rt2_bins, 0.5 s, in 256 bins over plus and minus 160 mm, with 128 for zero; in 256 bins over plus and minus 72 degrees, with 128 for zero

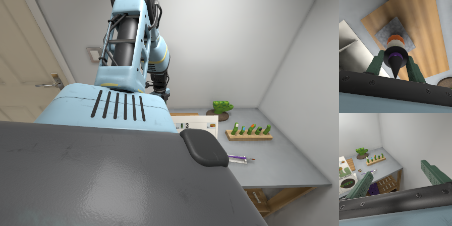R 435 -141 506, 70 64 -31, 71 -66 23, 110. L 207 668 171, -1 0 -100, 83 56 -1, 49. Head 75 38. Camera 105 83 606, 20 76 -62, 97 -26 0

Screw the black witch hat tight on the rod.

0 128 128 128 128 128 128 0 127 128 126 127 127 26 165 128 128
